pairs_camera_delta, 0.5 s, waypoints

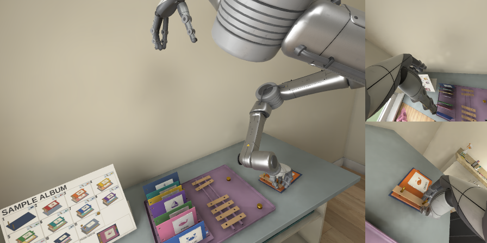R 442 288 820, 21 89 41, 85 -37 37, 15, tips 16 36 134, 25 66 136, 7 68 135, -11 62 132. L -16 -253 564, 18 91 38, 86 4 -51, 104, tips 9 10 133, 25 -112 135, 6 -113 135, -11 -113 131. Base. Camera 690, -18 -91 -38

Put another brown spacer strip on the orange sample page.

R: position x=+2 y=+7 z=+3 rotation rx=+0.0 ry=+0.0 rz=+0.1 grip=-15 thumb thumb_x=+0 thumb_y=+5 thumb_z=-2 index index_x=-1 index_y=-3 index_z=-1 middle middle_x=+0 middle_y=-2 middle_z=-1 ring ring_x=+0 ring_y=+0 ring_z=+0 | L: position x=+0 y=+0 z=+0 rotation rx=+0.0 ry=+0.0 rz=+0.0 | base forward=+0 left=+0 turn_left=+0.0
